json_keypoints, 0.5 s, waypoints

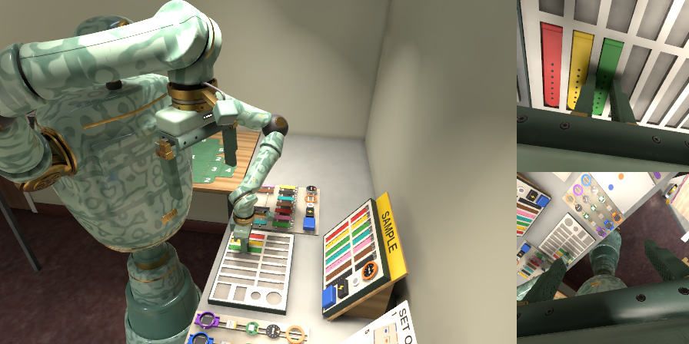R 463 -158 583, 3 0 -100, -10 -99 0, 110. L 287 176 32, 0 0 -100, 40 -92 0, 21. Base. Camera 790 -491 885, -46 70 -55, 83 55 -1
{"right": {"points": [459.5, -158.0, 702.7, 470.1, -93.2, 583.1, 456.5, -222.5, 582.4]}, "left": {"points": [287.4, 176.6, 152.1, 295.7, 157.8, 32.1, 279.3, 195.2, 32.0]}, "base": [0.0, 0.0, 0.000]}

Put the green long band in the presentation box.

{"right": {"points": [459.3, -157.8, 702.8, 469.9, -93.0, 583.2, 456.3, -222.3, 582.5]}, "left": {"points": [285.8, 178.6, 161.0, 297.1, 153.0, 41.0, 274.7, 204.1, 41.0]}}
